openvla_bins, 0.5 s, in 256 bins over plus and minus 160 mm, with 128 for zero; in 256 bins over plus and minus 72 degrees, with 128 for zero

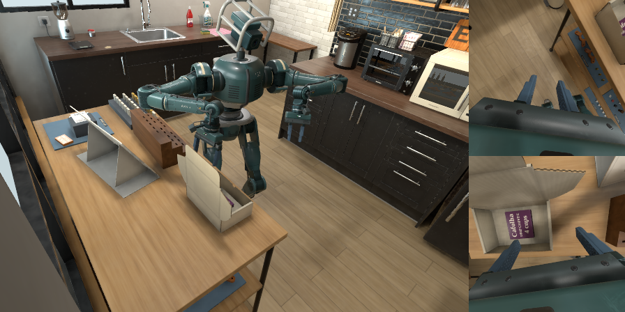R -122 2 1140, -22 88 43, -74 -44 52, 110. L 280 -80 1272, -10 97 22, -99 -11 3, 40. Base. Camera 875, 7 -80 -60

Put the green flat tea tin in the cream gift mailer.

48 87 149 126 114 121 255 128 128 128 128 128 128 94 128 128 128
